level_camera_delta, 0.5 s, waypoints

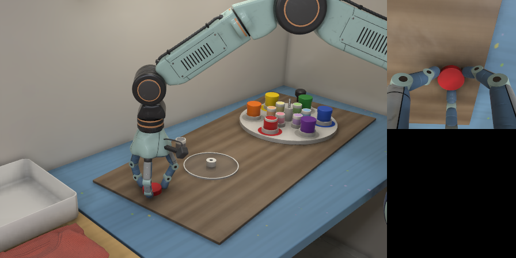R -90 604 1021, 0 100 0, -91 0 -41, 43, tips 0 -30 147, 25 14 147, -25 14 147. Base. Camera 628, 1 41 91, 100 -1 0

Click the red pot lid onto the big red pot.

R522450522499501500482t500516493i480489490m520489490
